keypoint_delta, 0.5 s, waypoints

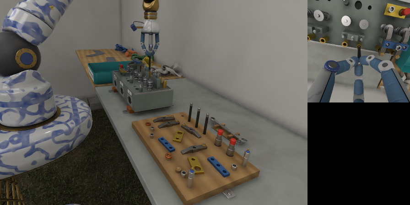R -12 158 937, 2 100 0, -9 0 100, 3, tips 0 -8 146, 9 5 146, -9 5 146. Base. Camera 354, 2 41 91, 100 -4 0

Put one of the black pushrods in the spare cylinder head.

R499564500500501504501501495t500510495i487493492m513493492 B500500500
